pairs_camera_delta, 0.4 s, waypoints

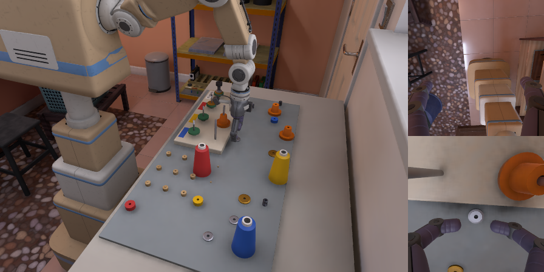R 113 -5 987, 1 80 60, 31 -57 76, 38, tips 0 -28 130, 0 27 131. L -448 -516 1392, 0 80 60, 94 21 -28, 126, tips 0 75 146, 0 -74 147. Base. Camera 1480, 0 -80 -60

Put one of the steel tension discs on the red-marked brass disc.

R: position x=-1 y=+8 z=+6 grip=-5 thumb thumb_x=+0 thumb_y=+2 thumb_z=+0 index index_x=+0 index_y=-2 index_z=+0 | L: position x=+0 y=+0 z=+0 rotation rx=+0.1 ry=+0.0 rz=-0.1 | base forward=+0 left=+0 turn_left=+0.0
